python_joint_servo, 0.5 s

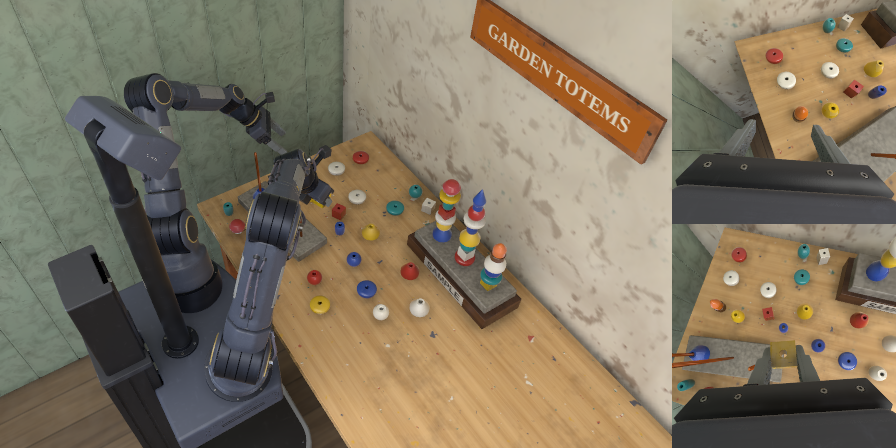R joints -49 37 -1 94 -37 44 50, 453 120 221, 44 15 -89, 34 -94 0, 31. L joints 54 25 19 91 19 39 -83, 507 457 141, 56 -27 -79, -44 -90 1, 80. Torso joints 476. Base. Camera -97 -847 1428, 34 55 -76, 85 -53 0
right.servo_j([-0.858, 0.652, -0.025, 1.634, -0.644, 0.773, 0.866])
right.gripper.move(0.031)
left.servo_j([0.950, 0.442, 0.336, 1.590, 0.331, 0.678, -1.447])
left.gripper.move(0.080)
torso.move(0.476)
base.move(0.000, 0.000, 0.000)

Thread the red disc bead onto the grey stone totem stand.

right.servo_j([-1.194, 0.741, -0.200, 1.668, -0.819, 0.748, 1.387])
right.gripper.move(0.000)
left.servo_j([0.681, 0.700, 0.257, 1.343, 0.265, 0.510, -1.201])
